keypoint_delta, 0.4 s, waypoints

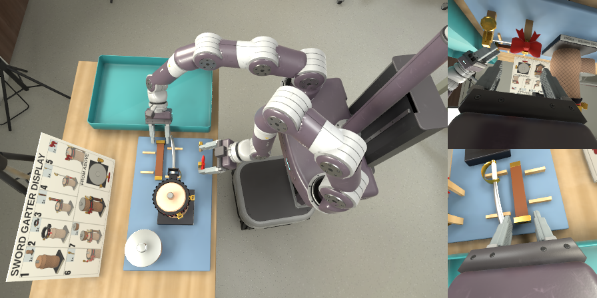R -182 1105 439, 1 71 -71, -100 0 -1, 46. L -10 1012 329, -80 60 0, 0 0 -100, 80. Base. Camera 1942, 6 94 34, 100 -6 0

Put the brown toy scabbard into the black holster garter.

R500498498500502501500502501 L500500500 B500500500
